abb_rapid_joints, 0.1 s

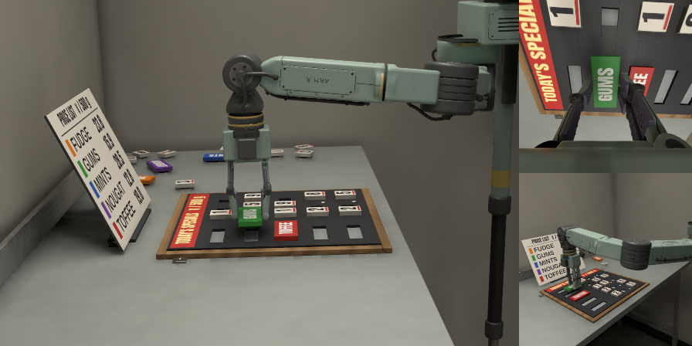R joints -75 97 85 82 84 96 83, 712 321 59, 0 0 -100, -100 2 0, 41. Torso joints 619. Base. Camera 742 1830 485, -3 -97 -23, -100 4 -4
MoveAbsJ [-74.7,96.9,85.0,82.0,83.8,96.2,83.2], vmax, fine, tool0;
g_MoveTo 40.7;
Set_torso [618.7];
Set_base [0.0,0.0,0.0];

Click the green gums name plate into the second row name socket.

MoveAbsJ [-75.2,96.2,85.5,80.2,84.6,95.5,87.8], vmax, fine, tool0;
g_MoveTo 32.0;
